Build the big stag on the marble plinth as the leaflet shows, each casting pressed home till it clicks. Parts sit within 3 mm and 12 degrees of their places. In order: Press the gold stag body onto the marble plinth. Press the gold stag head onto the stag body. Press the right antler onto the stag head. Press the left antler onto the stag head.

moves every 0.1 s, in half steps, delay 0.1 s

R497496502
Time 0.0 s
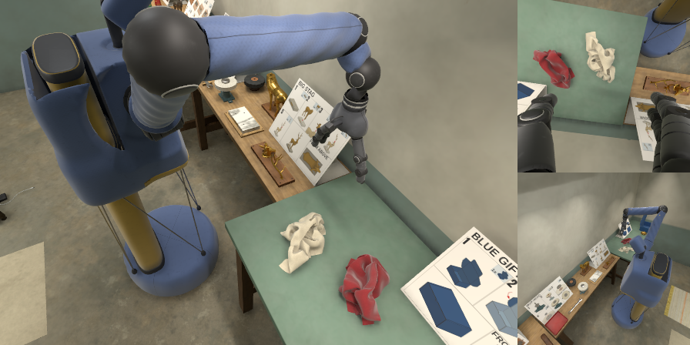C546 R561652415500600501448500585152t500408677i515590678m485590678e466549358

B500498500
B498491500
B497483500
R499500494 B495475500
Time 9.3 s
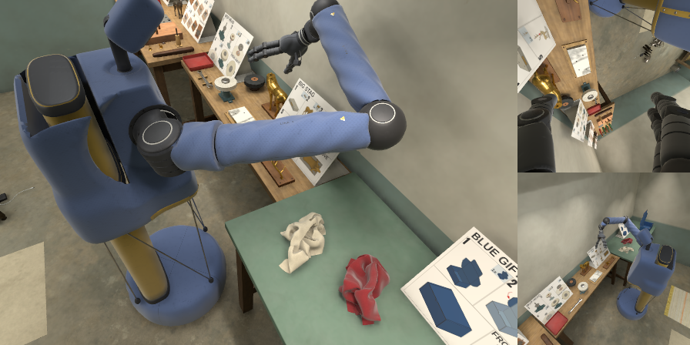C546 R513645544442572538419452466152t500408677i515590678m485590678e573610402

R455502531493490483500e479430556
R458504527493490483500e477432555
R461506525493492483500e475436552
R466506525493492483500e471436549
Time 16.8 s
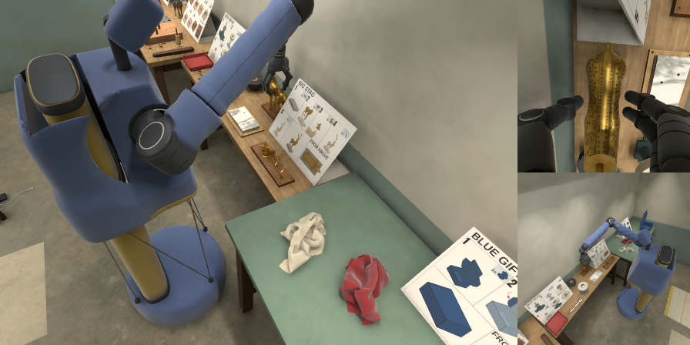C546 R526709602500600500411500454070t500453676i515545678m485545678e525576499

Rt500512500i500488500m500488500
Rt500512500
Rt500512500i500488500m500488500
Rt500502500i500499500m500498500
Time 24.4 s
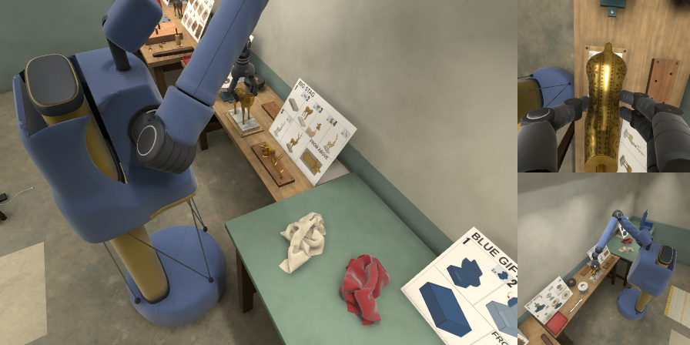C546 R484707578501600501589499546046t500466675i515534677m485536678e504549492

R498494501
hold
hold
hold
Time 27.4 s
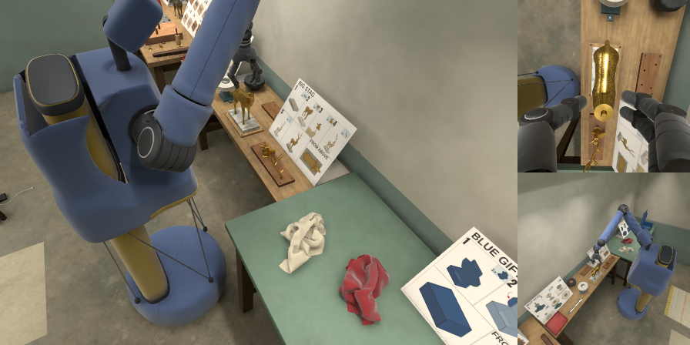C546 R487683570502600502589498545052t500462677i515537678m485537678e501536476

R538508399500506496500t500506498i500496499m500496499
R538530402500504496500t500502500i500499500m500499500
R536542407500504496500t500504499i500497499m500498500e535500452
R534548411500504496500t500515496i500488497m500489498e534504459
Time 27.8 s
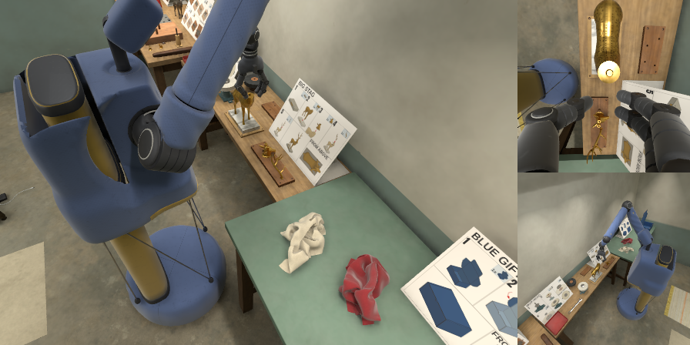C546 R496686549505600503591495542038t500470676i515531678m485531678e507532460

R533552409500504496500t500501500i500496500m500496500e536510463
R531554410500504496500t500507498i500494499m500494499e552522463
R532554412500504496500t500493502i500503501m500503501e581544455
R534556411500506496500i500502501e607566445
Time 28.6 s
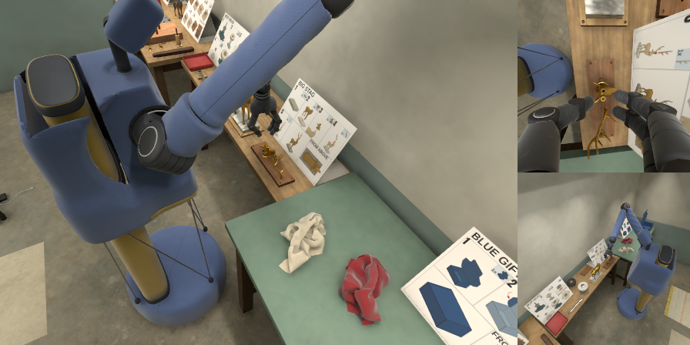C546 R511710513509599504593490536032t500472676i515526678m485527678e537549439

R503530494501500497500e534542503
R498514501e524528502
Re511512498
hold
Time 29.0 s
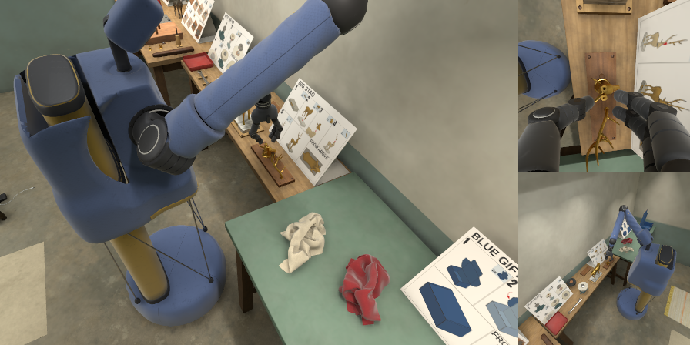C546 R512716512510599505593489535032t500472677i515526678m485527678e544557439

hold
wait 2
R498498504
hold
hold
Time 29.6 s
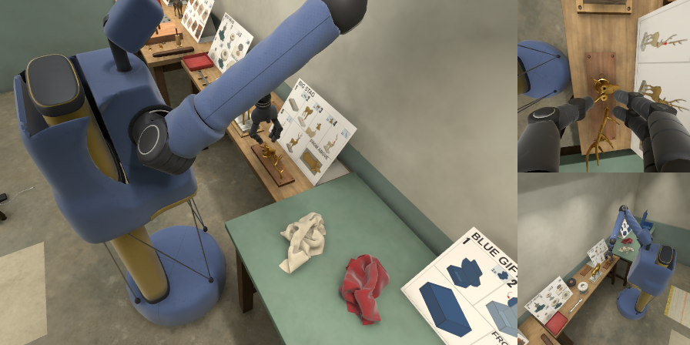C546 R512716512510599505593489535032t500472677i515526678m485527678e544557439

hold
R497502502
R498510504500498500500
R499520505497496499500t500505498i500497499m500497499
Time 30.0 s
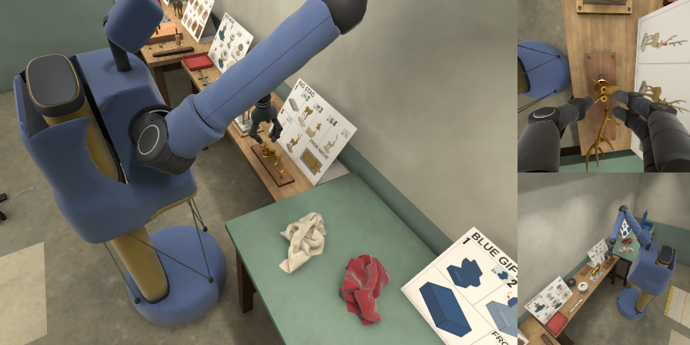C546 R512717512510599505593489536032t500472677i515526678m485527678e544558439

R500530507499494498500t500502500i500498500m500498500
R500534507t500506498i500496499m500495499
R499534503500498500500t500511497i500491498m500491498
R501524502t500502500i500499500m500499500
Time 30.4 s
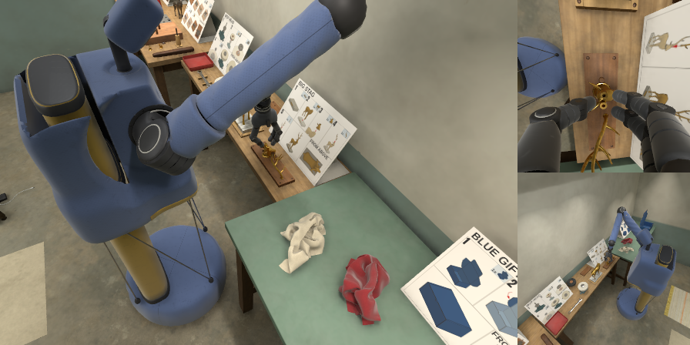C546 R512724513511599504592489539024t500477675i515523677m485523677e546562444

R500514500t500495502i500503501m500503501
R497506499i500505502
hold
hold
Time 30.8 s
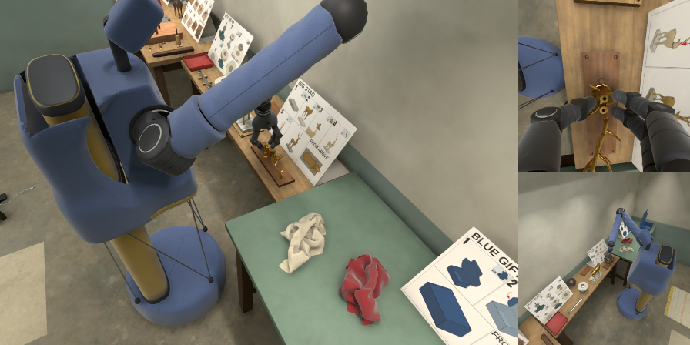C546 R512727513510599504592489539026t500475676i515524678m485524678e548566446

Rt500504500i500496500m500497500
Ri500495500m500496500
Rt500504500i500495500m500496500
Rt500504500i500495500m500496500
Rt500504500i500495500m500496500
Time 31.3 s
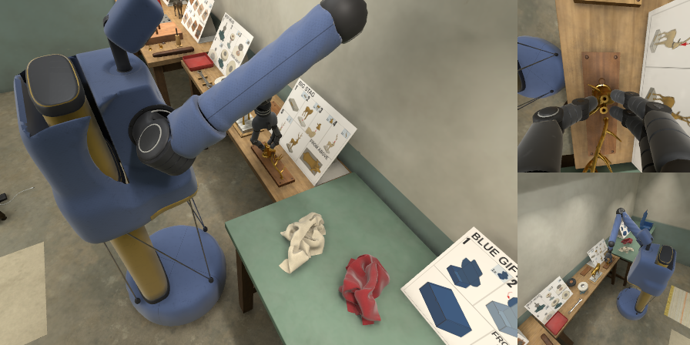C546 R512727513510599504592489539019t500478676i515520678m485521678e548566446

Rt500504500i500495500m500496500
R498498501t500504500i500495500m500496500
Rt500504500i500495500m500496500
Rt500504500i500500499m500496500
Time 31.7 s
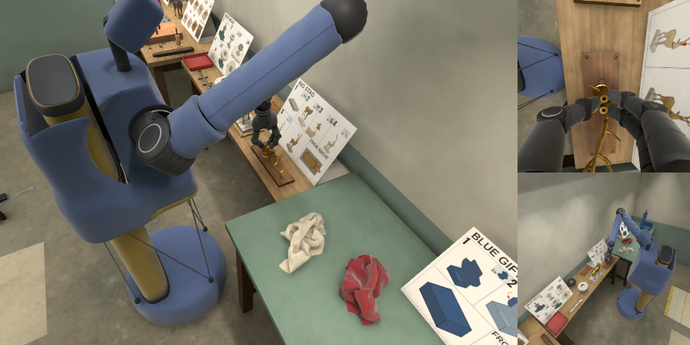C546 R512727513510599504592489539010t500483676i515515678m485516678e548566446

Rt500501500i500498499m500499500
Rt500511495i500489496m500492497
Rt500520490i500482493m500484493
Rt500521489i500482492m500483492
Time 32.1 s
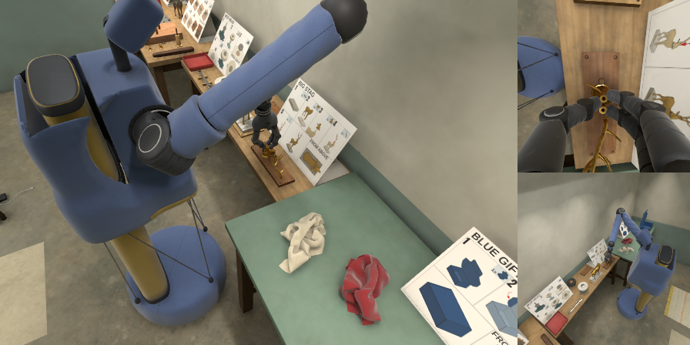C546 R513727513510599504592489539005t500486676i515513678m485514678e548566446

Rt500521489i500482492
Rt500521490m500485494
Ri500481492
Rt500521489m500484493
R498494501t500522489i500480491
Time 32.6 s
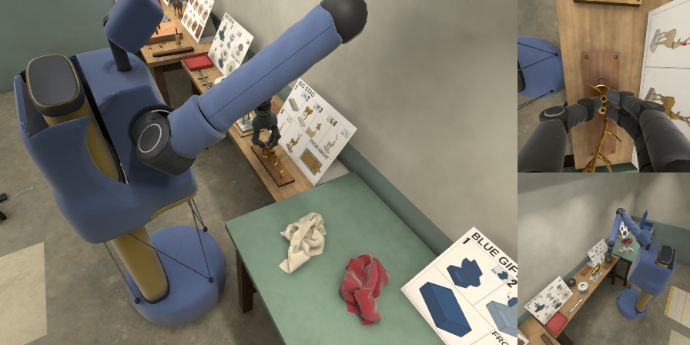C546 R513727513510599504592489539003t500487675i515512678m485513677e548566446

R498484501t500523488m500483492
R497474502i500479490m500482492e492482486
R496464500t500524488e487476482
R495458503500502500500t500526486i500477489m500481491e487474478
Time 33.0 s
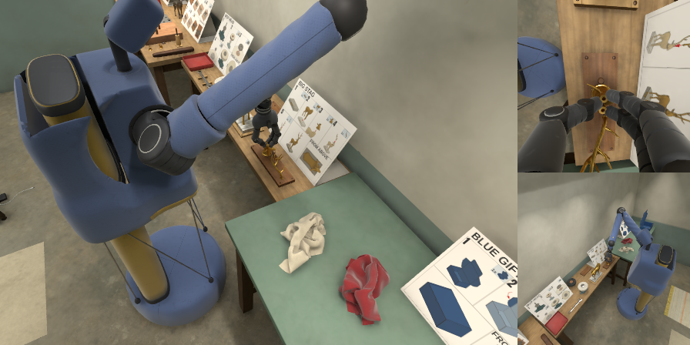C546 R513724514511599504592489539003t500487675i515512678m485513677e547564445

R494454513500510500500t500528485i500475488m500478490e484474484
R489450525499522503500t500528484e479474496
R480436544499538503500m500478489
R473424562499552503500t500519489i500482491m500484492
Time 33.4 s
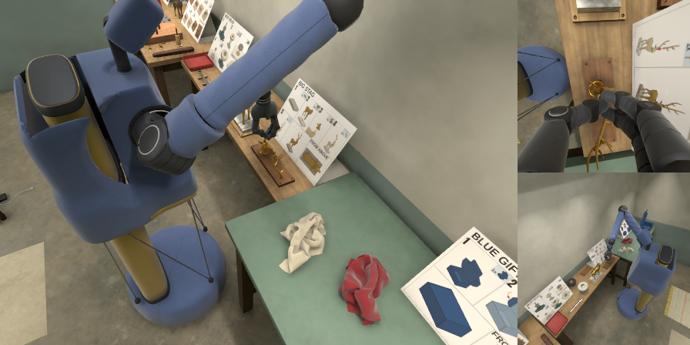C546 R511714517510599503595490528000t500497671i515504675m485505674e543557442

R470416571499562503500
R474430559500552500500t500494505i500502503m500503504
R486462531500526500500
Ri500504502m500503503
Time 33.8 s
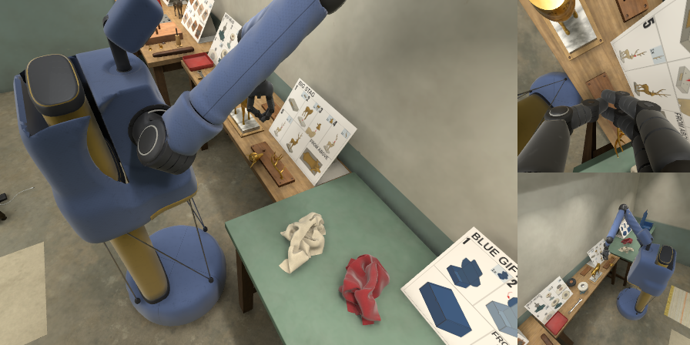C546 R506698529509600499599491491000t500495674i515506677m485506677e535550447

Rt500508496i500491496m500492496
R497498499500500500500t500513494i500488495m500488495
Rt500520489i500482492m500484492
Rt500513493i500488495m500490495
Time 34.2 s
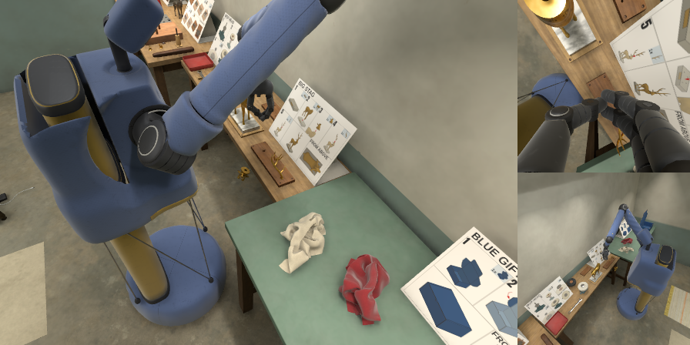C546 R506698529509600499599491490000t500495674i515504677m485505677e535550447

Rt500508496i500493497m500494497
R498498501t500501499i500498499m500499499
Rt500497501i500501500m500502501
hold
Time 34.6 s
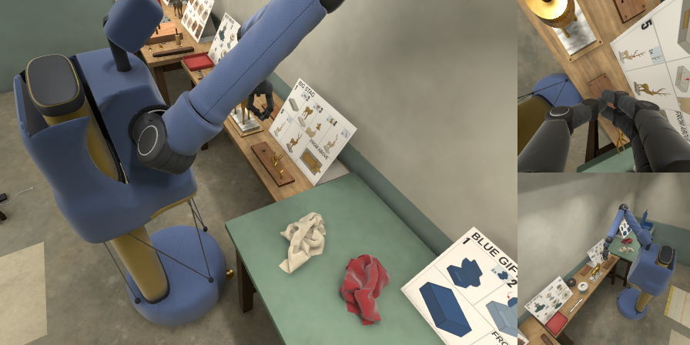C546 R506698530509600499599491490000t500494675i515505677m485505677e535550448

Ri500501500
R496498500
R489496493500498500500t500492501i500508501m500507501
R479494484500494500500t500477502i500521502m500521502
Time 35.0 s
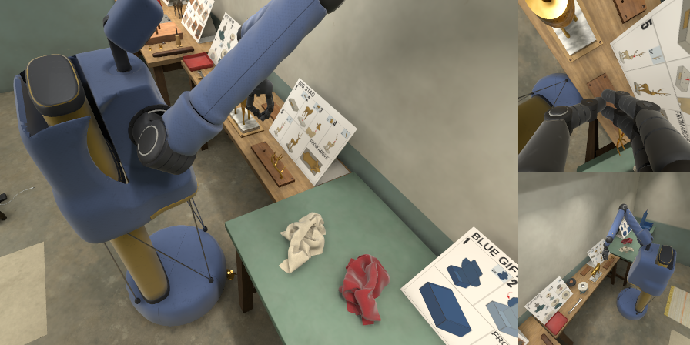C546 R506698529509600499599491490000t500492675i515506677m485507677e535550448

R460490468499484503500t500468501i500531501m500526501
R441486451498474504500t500474500i500528500m500527500e495486471
R427484438497462506500e492482463
R421482432498454508500t500495500i500507499e494482457
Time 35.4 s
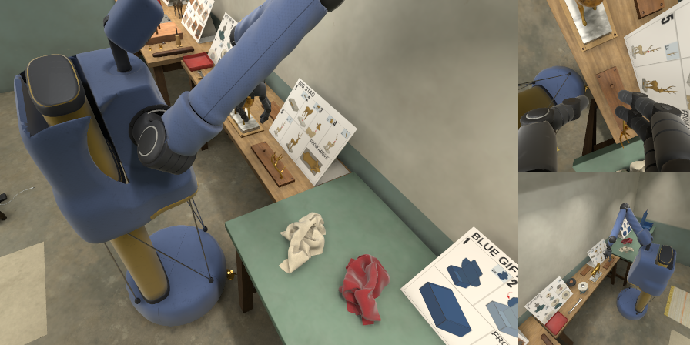C546 R497696521507600500600493504053t500460677i515537679m485535679e534547444

R423484436498452508500e501486458
R431486441498454508500e503492461
R447490457498464508500e504498467
R466492473497476506500
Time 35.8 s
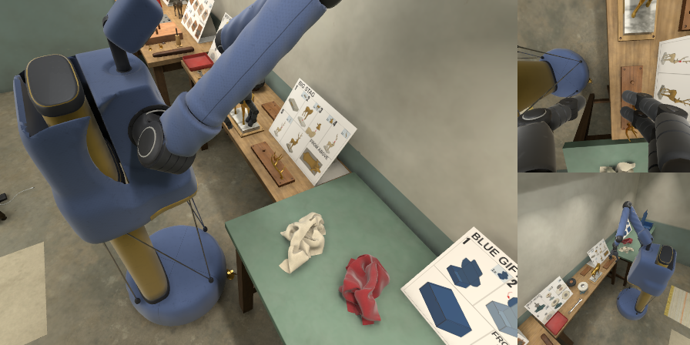C546 R482693508503600501593497537060t500458677i515540678m485541678e532543436

R481494488498488504500
hold
hold
hold
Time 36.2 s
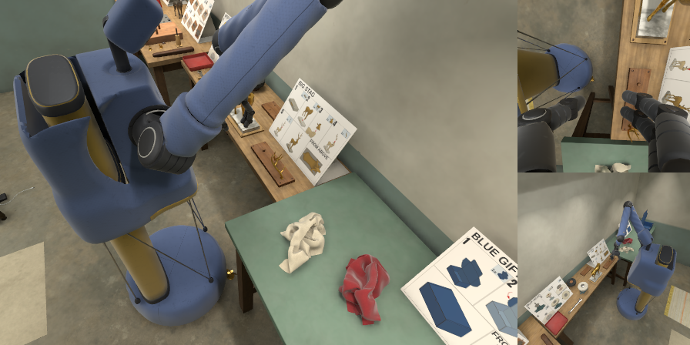C546 R479693505501600500590499544060t500458677i515540678m485541678e532543433

B499501499
B497505499
B494511498
B491518496
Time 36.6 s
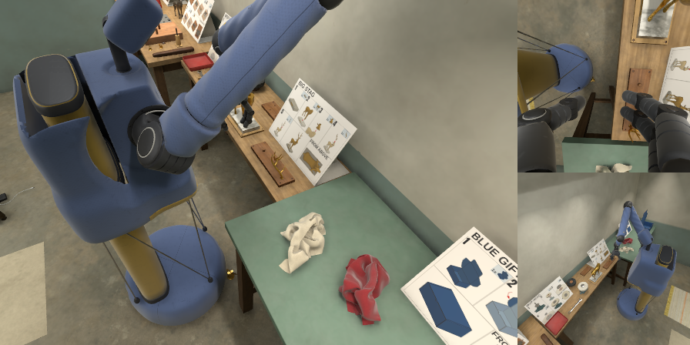C546 R478693506500600500590500544060t500458677i515540678m485541678e531543434

B487525495
B484531494
B481536493
B478542491
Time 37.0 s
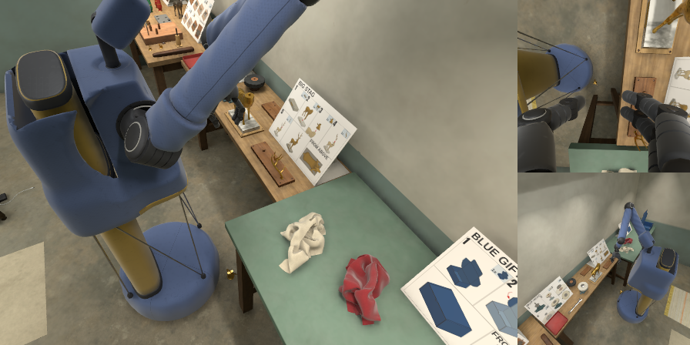C546 R467693511500600500590500543060t500458677i515540678m485541678e521543438

B475547490
B473551490
B471555489
B469559488
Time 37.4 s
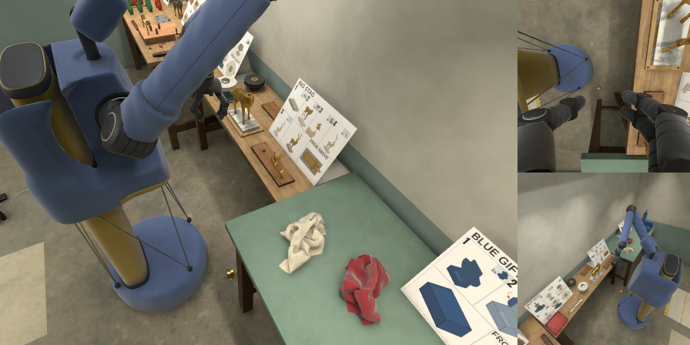C546 R449693521500600500592500540060t500458677i515540678m485541678e502543445

B468562487
B467564487
B466565487
B465565487
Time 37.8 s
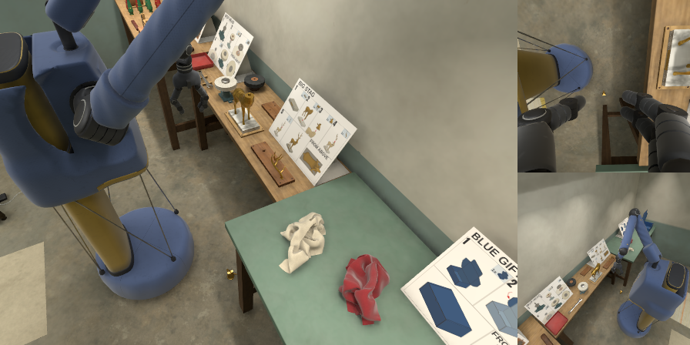C546 R427693534500600500593500536060t500458677i515540678m485541678e477543457

B465566487
B466565487
B467564487
B468562487
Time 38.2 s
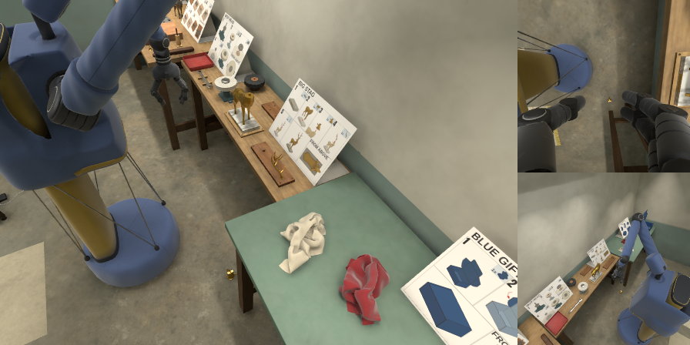C546 R403693549501600500594500533060t500458677i515540678m485541678e450543469

B469559488
B470556489
B472552489
B475548490
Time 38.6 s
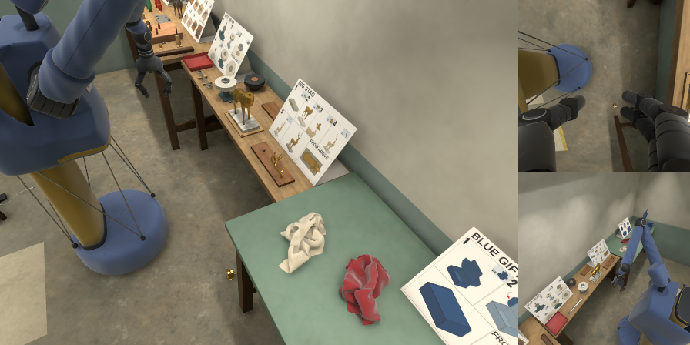C546 R383693563500600500596500529060t500458677i515540678m485541678e426543482

B478543491
B480537492
B483531494
B487525495
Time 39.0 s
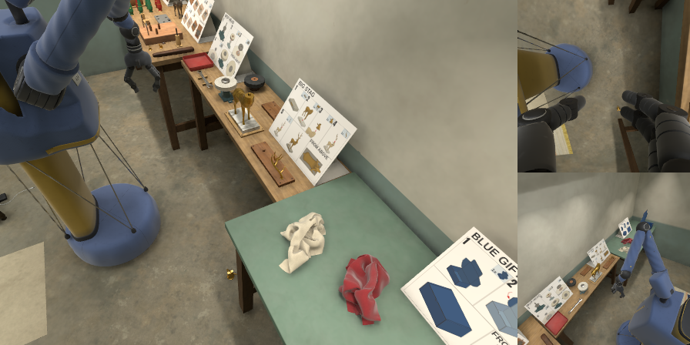C546 R369693573500600500596500527060t500458677i515540678m485541678e409543491

B490519496
B493513498
hold
hold
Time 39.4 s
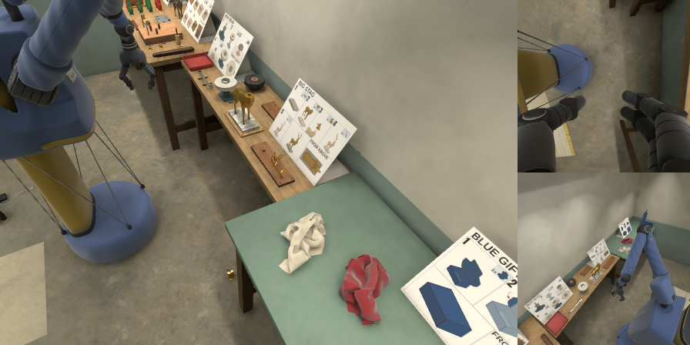C546 R363693578500600500597500526060t500458677i515540678m485541678e401543496

hold
hold
R495498503
hold
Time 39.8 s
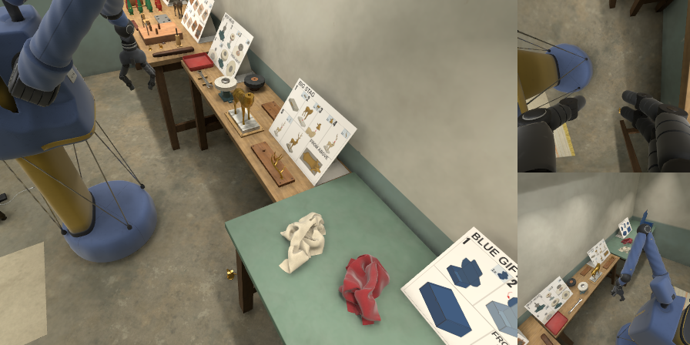C546 R363693578500600500597500526060t500458677i515540678m485541678e401543497

hold
hold
hold
R497500502
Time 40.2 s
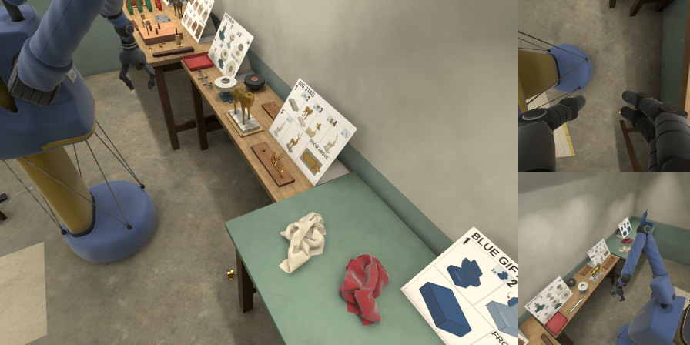C546 R363693578500600500597500526060t500458677i515540678m485541678e401543497

R497506502e502510496
R497514502e502518496
R498520501e503526494
R498524501e503532494
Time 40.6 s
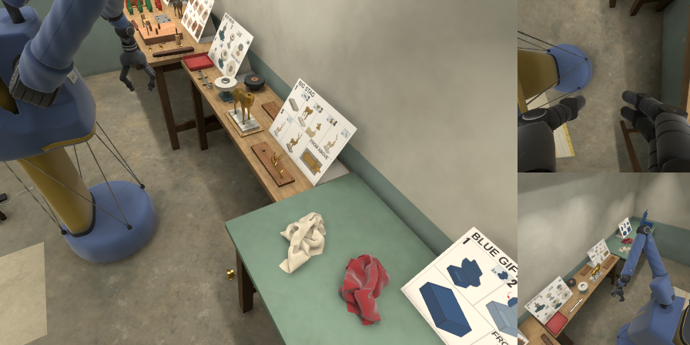C546 R363695578500600500597500526060t500458677i515540678m485541678e401545497

R498532501e503538494
R497538502e502544496
R497544502e503548498
R498550501e507552500
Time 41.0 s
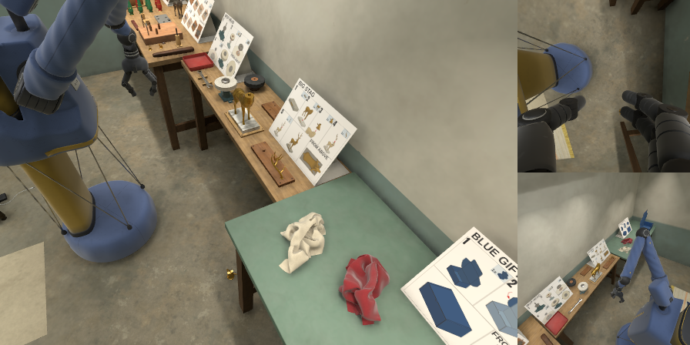C546 R363703578500600500597500526060t500458677i515540678m485541678e401552497

R497552499e509552504
R497546499e507548500
R497540502e503544498
R497538502e501544495
